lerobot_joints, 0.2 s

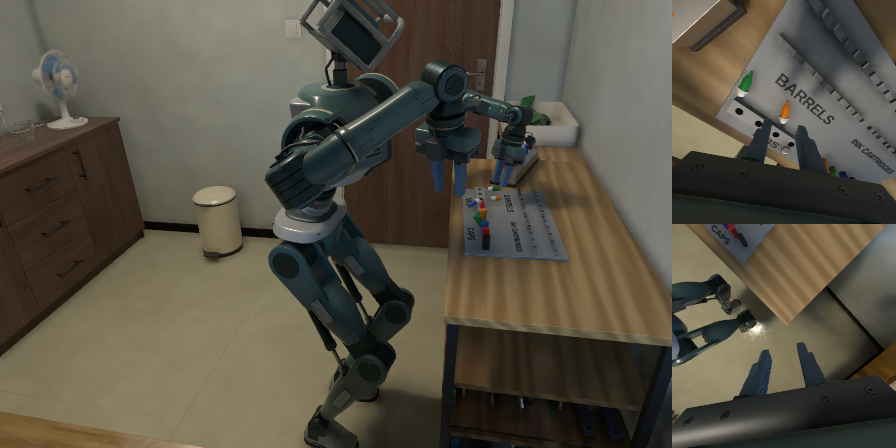R joints 119 75 -86 110 -67 107 -24, 369 -335 1112, 8 15 -98, 91 -42 1, 36. L joints 81 61 -87 96 -84 90 70, 438 309 875, -16 -12 -98, 58 -81 0, 33. Torso joints 352. Base. Camera 488 -1220 1486, -33 83 -45, 93 35 -5
{"right_j1.pos": 118.9, "right_j2.pos": 74.9, "right_j3.pos": -86.5, "right_j4.pos": 109.9, "right_j5.pos": -66.5, "right_j6.pos": 107.4, "right_j7.pos": -23.9, "right_grip.pos": 33, "left_j1.pos": 81.0, "left_j2.pos": 60.8, "left_j3.pos": -86.8, "left_j4.pos": 96.1, "left_j5.pos": -83.9, "left_j6.pos": 89.8, "left_j7.pos": 70.5, "left_grip.pos": 30, "t1.pos": 352.3, "forward.pos": 0.0, "left.pos": 0.0, "turn_left.pos": 0.0}

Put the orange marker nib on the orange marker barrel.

{"right_j1.pos": 119.0, "right_j2.pos": 74.9, "right_j3.pos": -86.5, "right_j4.pos": 109.9, "right_j5.pos": -66.5, "right_j6.pos": 107.4, "right_j7.pos": -23.9, "right_grip.pos": 33, "left_j1.pos": 79.2, "left_j2.pos": 60.6, "left_j3.pos": -87.4, "left_j4.pos": 96.0, "left_j5.pos": -85.4, "left_j6.pos": 87.4, "left_j7.pos": 71.3, "left_grip.pos": 30, "t1.pos": 352.3, "forward.pos": 0.0, "left.pos": 0.0, "turn_left.pos": 0.0}
